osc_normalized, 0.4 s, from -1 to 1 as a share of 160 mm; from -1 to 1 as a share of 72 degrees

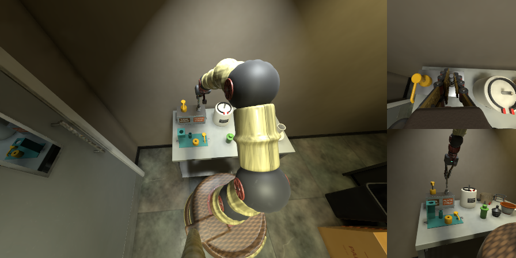R 719 -114 280, 56 -9 -83, -17 -99 0, 11. Camera 45 167 933, 52 -18 -83, -33 -94 0

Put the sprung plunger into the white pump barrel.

[-0.005, 0.005, -0.138, 0.000, 0.000, 0.000, 1.00]
